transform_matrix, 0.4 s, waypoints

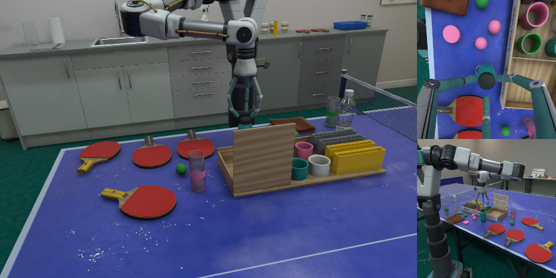R 367 -263 155, 0 1 -100, 71 -71 0, 47, tips 0 -30 200, 26 15 200, -26 15 200. Base. Camera 1212 -918 576, -78 45 -44, 52 85 -4
matrix: 0.705 0.709 0.003 0.367 0.709 -0.705 0.005 -0.263 0.006 -0.001 -1.000 0.155; gripper: 0.047; thumb: 0.000 -0.030 0.200; index: 0.026 0.015 0.200; middle: -0.026 0.015 0.200
base: 0.000 0.000 0.000

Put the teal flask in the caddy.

matrix: 0.705 0.709 0.003 0.367 0.709 -0.705 0.005 -0.263 0.006 -0.001 -1.000 0.138; gripper: 0.046; middle: -0.026 0.014 0.200
